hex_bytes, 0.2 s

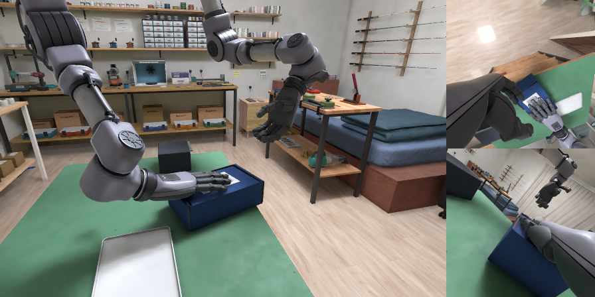R -75 351 499, 33 92 19, 76 -38 52, 32, tips 56 104 74, 31 145 94, 5 156 98, -20 147 95, -44 122 85. L 102 175 606, -82 21 -53, -17 -98 -12, 50, tips 15 -14 124, 23 -79 125, 5 -79 125, -14 -79 121, -35 -79 109. Base. Camera 358, 0 36 93, 100 0 0

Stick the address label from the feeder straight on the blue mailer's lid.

800800800800800800B4D8008008007F37F28058007E482180D7E78198017FD8008008008008008008007B0800800800800800800800800800800800800800800800800800800
